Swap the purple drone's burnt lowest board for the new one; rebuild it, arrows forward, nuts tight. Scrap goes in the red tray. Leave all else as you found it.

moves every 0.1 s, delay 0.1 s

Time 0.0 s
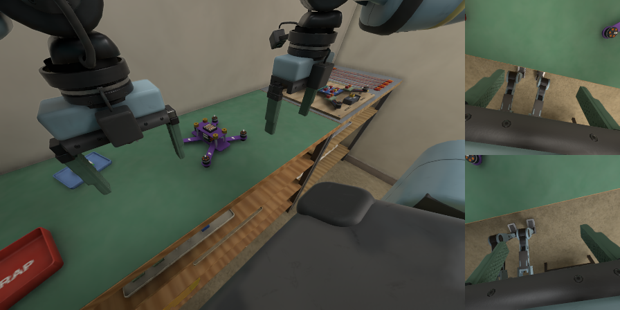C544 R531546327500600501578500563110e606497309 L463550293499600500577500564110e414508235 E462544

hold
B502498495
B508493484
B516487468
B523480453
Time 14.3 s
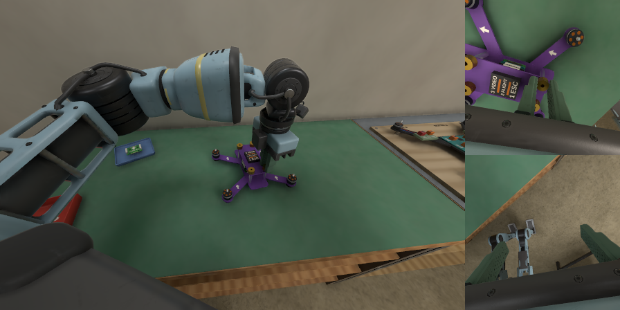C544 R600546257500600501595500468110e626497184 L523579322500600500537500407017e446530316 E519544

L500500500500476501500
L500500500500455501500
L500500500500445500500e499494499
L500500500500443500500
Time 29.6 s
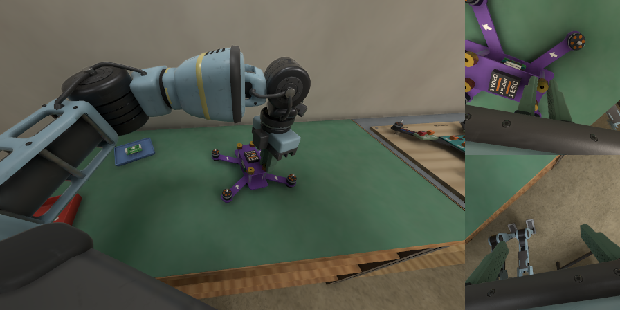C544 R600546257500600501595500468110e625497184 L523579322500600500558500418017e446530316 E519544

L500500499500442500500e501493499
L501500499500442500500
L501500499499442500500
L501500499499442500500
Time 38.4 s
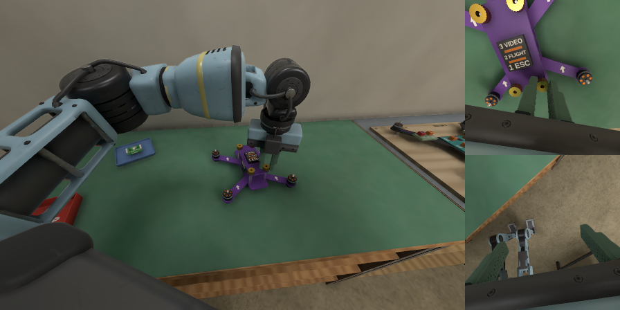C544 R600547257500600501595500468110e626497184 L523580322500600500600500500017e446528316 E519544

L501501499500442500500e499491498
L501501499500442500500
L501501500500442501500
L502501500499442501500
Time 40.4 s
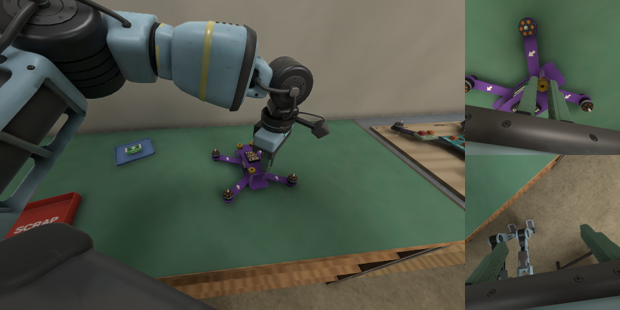C544 R600546257500600501595500468110e625497184 L523578322500600500460500408016e449508309 E519544

hold
hold
L500500501
L500498500
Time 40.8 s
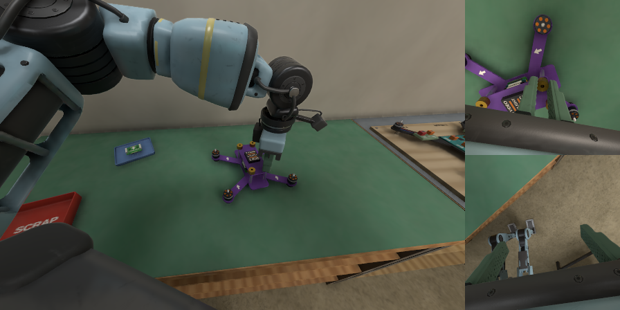C544 R600546257500600501595500468110e625497184 L523578322500600500471501404016e449507309 E519544

L500497500
hold
hold
hold
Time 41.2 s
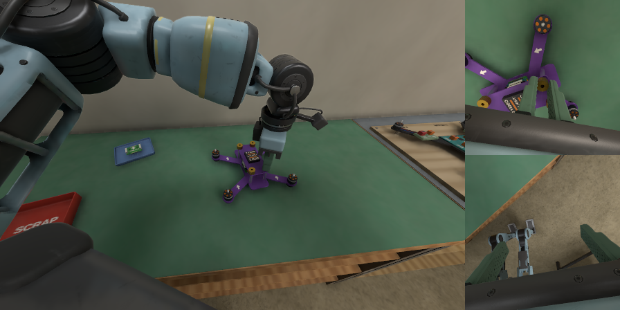C544 R600546257500600501595500468110e625497184 L523577322500600500470500404016e449507309 E519544

L498493500500506500500
L496486500500515500500
L490487500500530500500
L482492500500543500500
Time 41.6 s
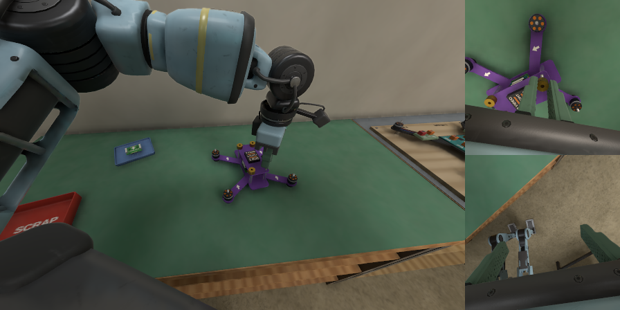C544 R600546257500600501595500468110e625497184 L521573322500600500449500414016e446507309 E519544

L479496500500549500500
L478497500500550500500e477506504
L478499499500551500500e477505503
L478499499500551500500
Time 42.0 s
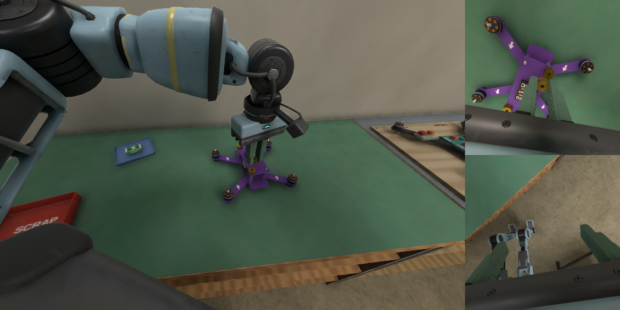C544 R600546257500600501595500468110e625497184 L511572321500600500404500472016e436510311 E519544

L478500499500550500500
L478500500500550500500
L479500500500550500500
L479501499500550500500e478508500
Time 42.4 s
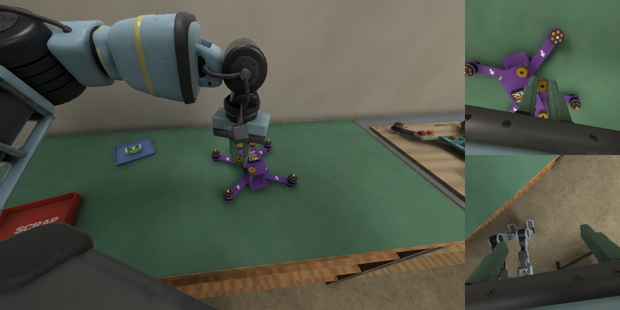C544 R600546257500600501595500468110e626497184 L502572321500600500410500544016e426515312 E519544

L478502499500551500500e478508499
L478503500500551500500e478510499
L481506500499549500500e481513500
L484512500499545500500e485512500
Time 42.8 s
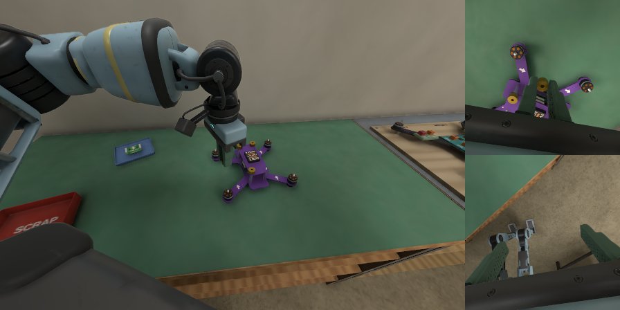C544 R600546257500600501595500468110e625497184 L493573321500600500465500594016e417519311 E519544

L491522500500528500500e491515502
L497531500e496515503
L500535499
L501533500500500500500
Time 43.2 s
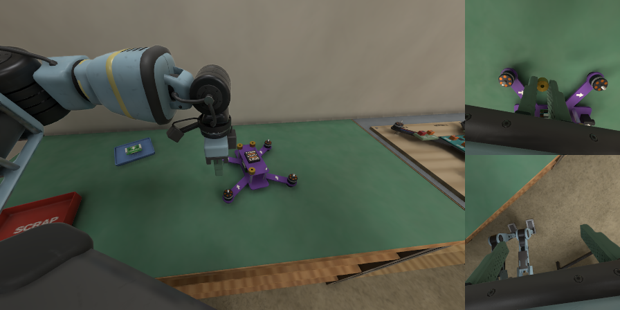C544 R600546257500600501595500468110e625497184 L490585320500600500489500599016e414525312 E519544

L501524500
L500516500
L500507500
hold
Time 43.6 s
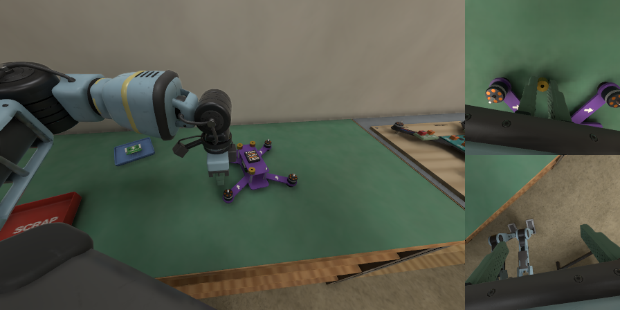C544 R600546257500600501595500468110e625497184 L491593320500600500489500599016e415529313 E519544

L500500500
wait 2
L500502500
L500503500
L500504500
L500504500
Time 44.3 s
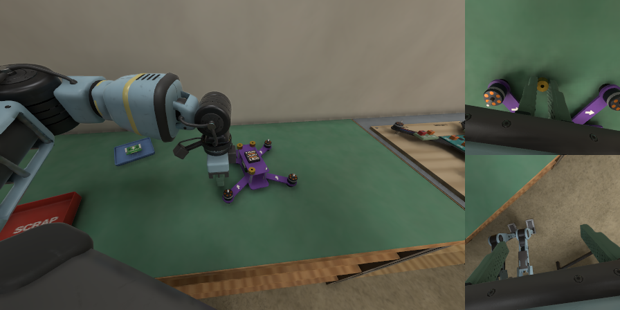C544 R600546257500600501595500468110e625497184 L490594320500600500489500599016e415529313 E519544

L500500500
hold
hold
hold
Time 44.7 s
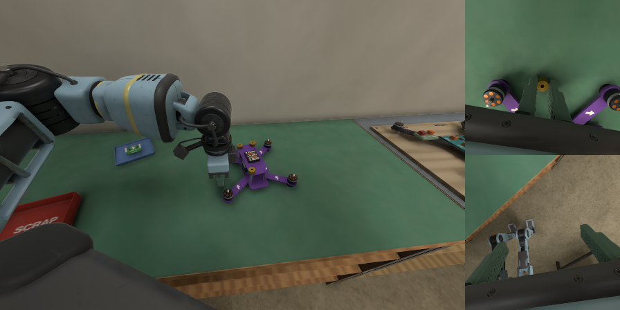C544 R600546257500600501595500468110e625497184 L491594320500600500489500599016e415529313 E519544

hold
hold
L500500500500500500511
hold
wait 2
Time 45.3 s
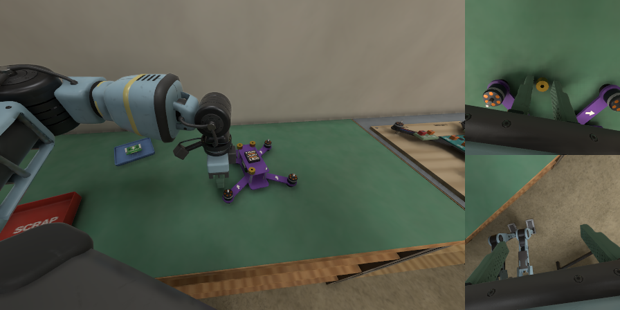C544 R600546257500600501595500468110e625497184 L490594320500600500489500599027e415529313 E519544

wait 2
L500487500
L500473500
L500463500
L500462500500502500500
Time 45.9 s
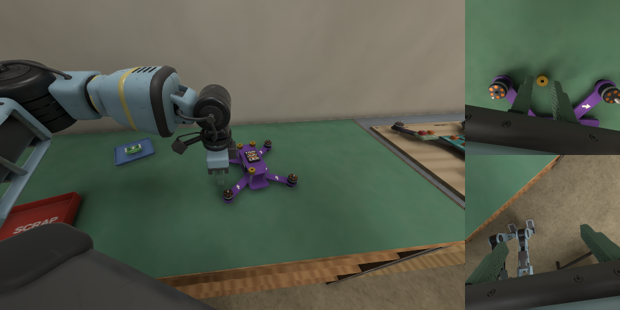C544 R600546257500600501595500468110e625497184 L491586320500600500489500599027e414525312 E519544

L502470500500511500500
L504480500500522500500e505491499
L508488499500536500500e508496501
L511492499500547500500e511501503
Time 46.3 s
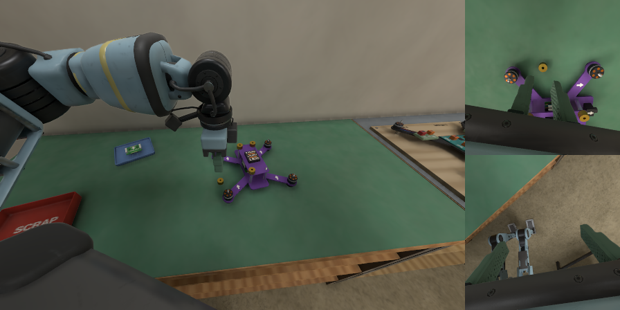C544 R600546257500600501595500468110e625497184 L492574320500600500512500599027e416522312 E519544

L513497499500551500500e513504504
L515498499500552499500e514504504
L515499498500552500500e514505504
L514499498500552500500e515506504
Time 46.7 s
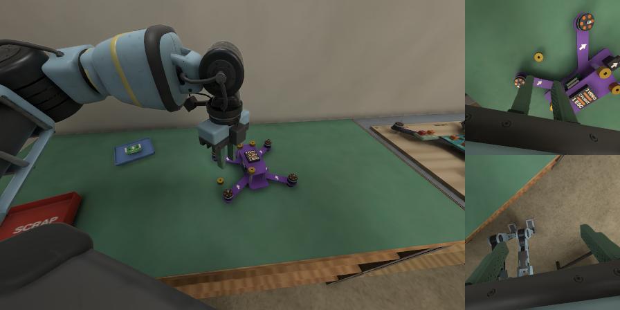C544 R600546257500600501595500468110e625497184 L498573320500600500577500564027e422523314 E519544

L514500498500552500500e513505503
L515500499500552499500e515505503
L515500499500552499500e515506503
L515500499500553500500e515504502
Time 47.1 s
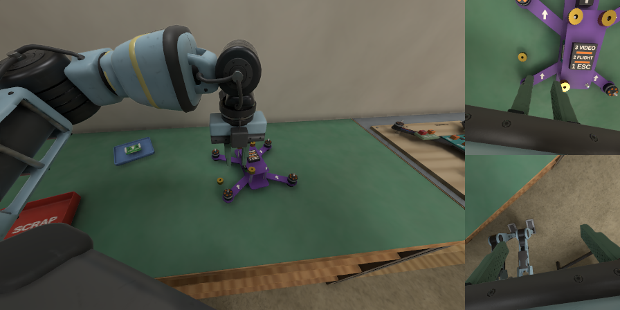C544 R600545257500600501595500468110e625496184 L504572319500600500600500492027e428526315 E519544

L514502498500553500500
L514502498500552500500
L513502499500551499500
L512504499500547499500
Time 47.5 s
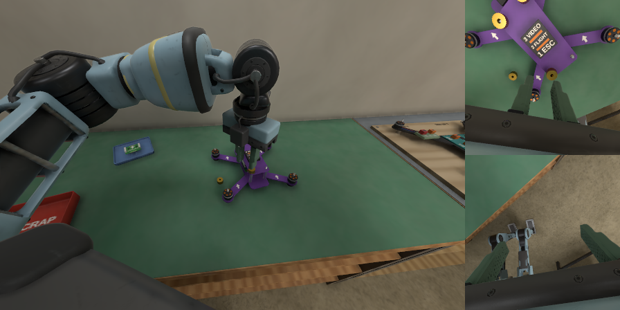C544 R600545257500600501595500468110e625496184 L510572318500600500564500424027e435528316 E519544

L507503499500529500500e506500500
Le503499500
L500500500
hold
